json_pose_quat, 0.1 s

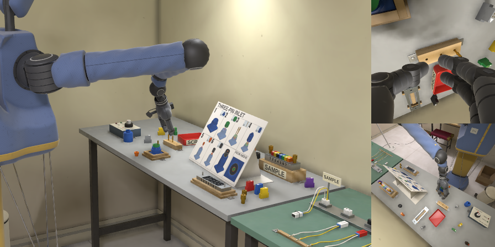R 797 -106 106, 45 22 -86, 30 87 38, 16, tips 0 -18 176, 15 17 177, -15 23 178. Camera -1011 -2245 859, 65 72 -25, 75 -66 1
{"arm": {"position": [0.797, -0.106, 0.106], "rotation": [0.207, 0.195, 0.945, 0.160], "gripper": 0.016, "thumb": [0.000, -0.018, 0.176], "index": [0.015, 0.017, 0.177], "middle": [-0.015, 0.023, 0.178]}}

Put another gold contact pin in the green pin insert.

{"arm": {"position": [0.830, -0.086, 0.101], "rotation": [0.215, 0.207, 0.941, 0.160], "gripper": 0.017, "thumb": [0.000, -0.020, 0.177], "index": [0.015, 0.018, 0.178], "middle": [-0.015, 0.019, 0.178]}}
